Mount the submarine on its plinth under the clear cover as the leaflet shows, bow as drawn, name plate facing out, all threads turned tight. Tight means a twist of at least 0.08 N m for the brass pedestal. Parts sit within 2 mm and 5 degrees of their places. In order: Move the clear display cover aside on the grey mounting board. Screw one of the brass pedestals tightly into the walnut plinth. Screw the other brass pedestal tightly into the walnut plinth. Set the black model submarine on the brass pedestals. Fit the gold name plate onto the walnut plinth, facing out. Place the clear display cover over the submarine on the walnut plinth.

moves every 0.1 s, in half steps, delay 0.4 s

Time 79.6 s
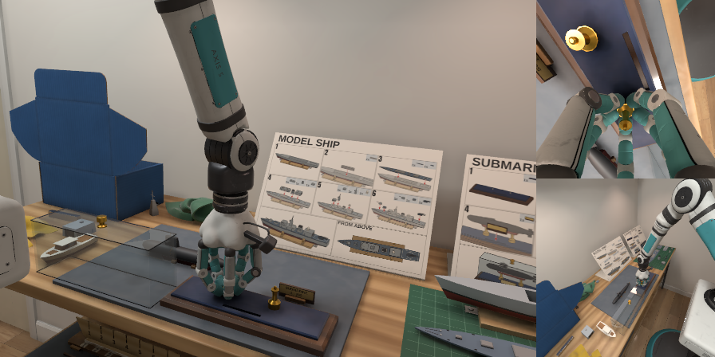C515 R488595408500600500404500528016t500484645i515495646m510512646r491512646l484495646e455443371

R499498499500606500500
R499500499500606500500
R500498497500604500500
R500498497500604500500
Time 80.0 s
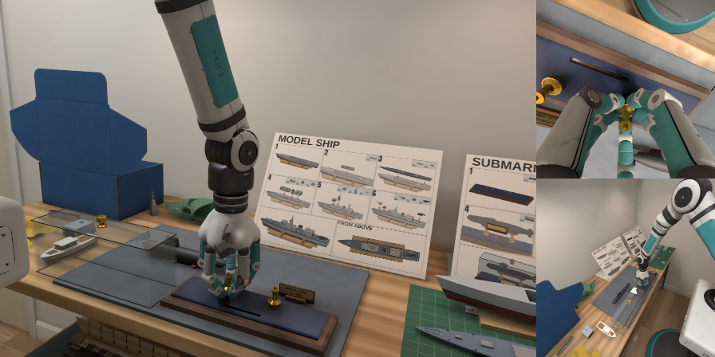C515 R488595408500600500451500587016t500484645i515495646m510513646r491512646l485495646e455444371

R499498499500604500500
R499498499500604500500
R499498499500604500500
R499498499500604500500
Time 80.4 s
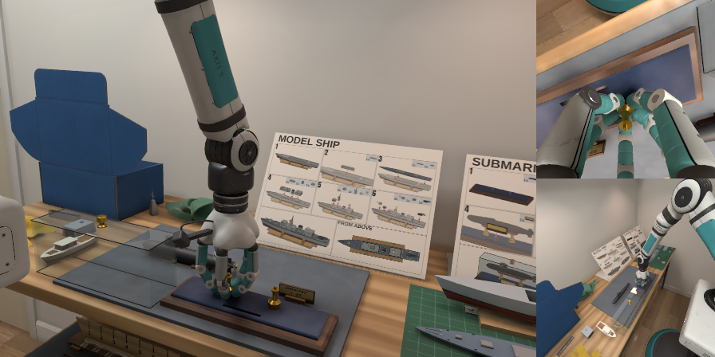C515 R488595408500600500526500597016t500484645i515495646m510513646r491512646l484495646e455443371

R499498499500604500500
R499498499500604500500
R499498499500604500500
R499498499501604499500
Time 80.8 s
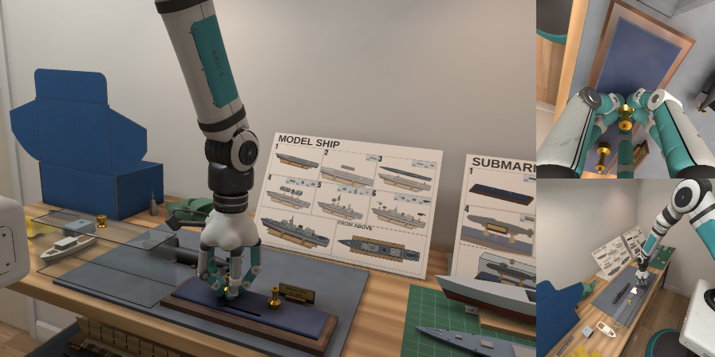C515 R488595408500600500586500551016t500484645i515495646m510513646r491512646l484495646e455443371

R499498499501604499500
R499498499500604500500
R500498500501604501500i488503493m490491493r508490493
R500498500501604501500
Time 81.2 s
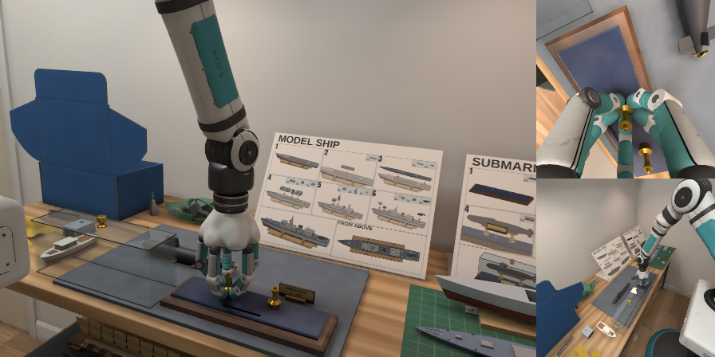C515 R488595408500600500597500477016t500484645i515495646m510513646r491513646l484495646e455444371

R499498499500606500500
R499498499500606500500
R499498499500584500500
R499498499500544500500
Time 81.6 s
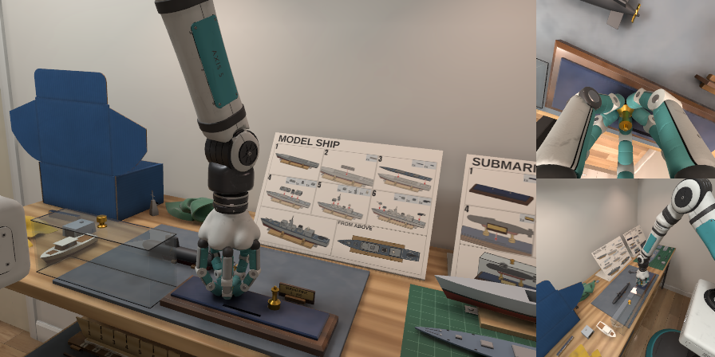C515 R488595408500600500546500411016t500484645i515495646m510513646r491513646l484495646e455444371

hold
hold
Rt500506497i490502495m492493495r506492495l510503495
Rt500502499i496501498m497497498r502497498l504501498
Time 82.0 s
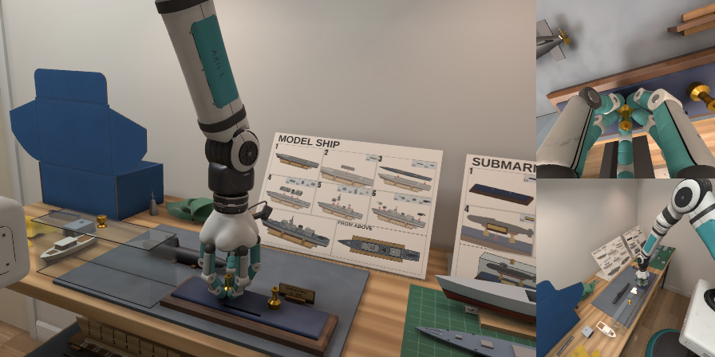C515 R488595408500600500491500400016t500484645i515495646m510513646r491513646l484495646e455444371

Rt500499500i501500500m500501500r500501500l499500500
R500498500500490500500
R500498500500456500500t500499500m500501500r500501500l499500500
R500498497500418500500t500499500i500499500r500501500
R500498497501400499500t500497500i502498500m502501500r499502500l497499500
R500498497501396499500i503498499m502502499r498502499
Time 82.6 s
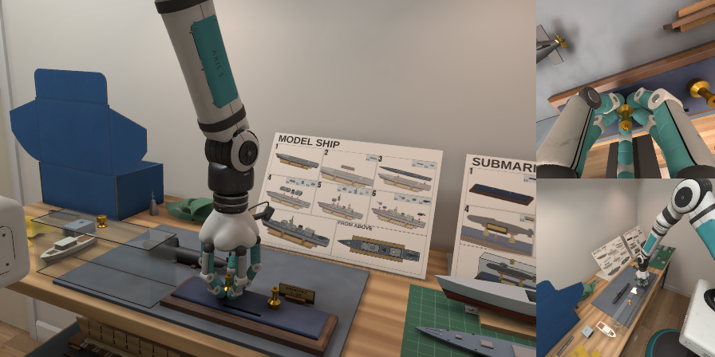C515 R488595408500600500490500401018t500483646i517495646m511514647r490514646l483494646e455443371

R499498499500396500500
R499498499499396501500t500499500i503499500m502503500r498502500
R501498499500396500500t500498501r499502501l498500500
R501498499500396500500r499502501
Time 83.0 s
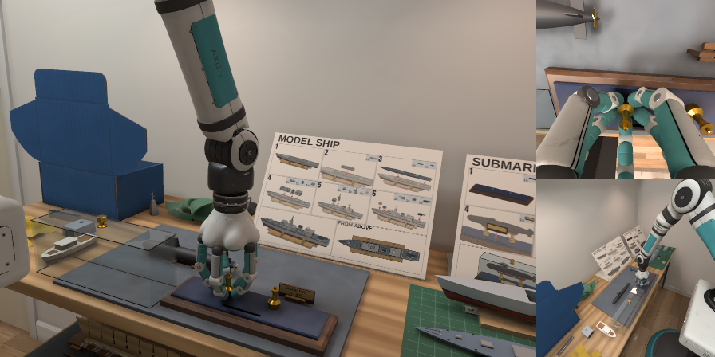C515 R488595408500600500547500412022t500481646i518494646m511515647r489515646l482494646e455443371

R500498497500396500500t500498501i501500501
R499498499500396500500
R499498499500396500500
R499498499500396500500
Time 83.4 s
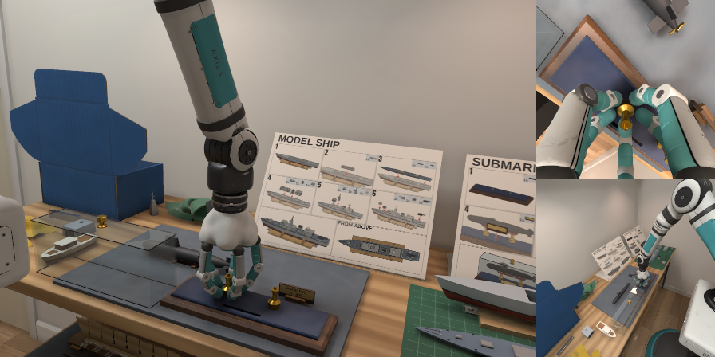C515 R488595409500600500595500470027t500479646i521493646m513518646r487517646l480493646e455443371

R500498497500396500500
R501498499500396500500
R501500499500396500500
R499500499500396500500
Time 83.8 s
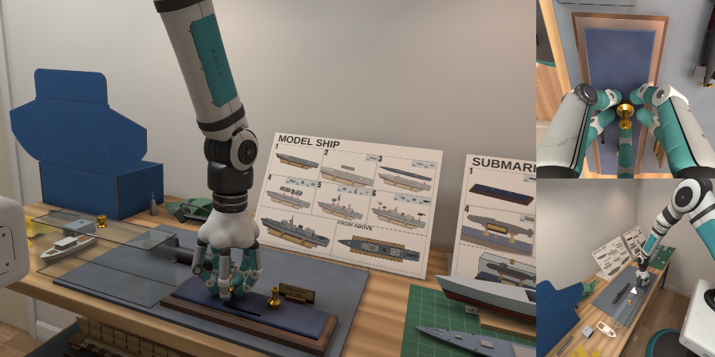C515 R488595409500600500593500536029t500478646i522493647m513518646r487518647l479493646e455443371

R499498499500396500500
R500498497500396500500
R500498497500396500500
R500498497500396500500
